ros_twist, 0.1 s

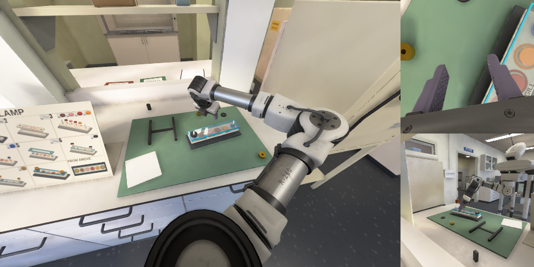R 803 -25 92, 41 -25 -87, -51 -86 1, 50. Base. Head 3 46. Camera 251 4 518, 70 3 -71, 5 -100 0

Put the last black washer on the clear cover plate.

twist: {linear: {x: 0.193, y: -0.142, z: -0.030}, angular: {x: -0.03, y: -0.03, z: 0.20}}
gripper: {position: 0.050}
cmd_vel: {linear: {x: 0.000, y: 0.000}, angular: {z: 0.00}}
head: {pan: 0.00, tilt: 0.00}
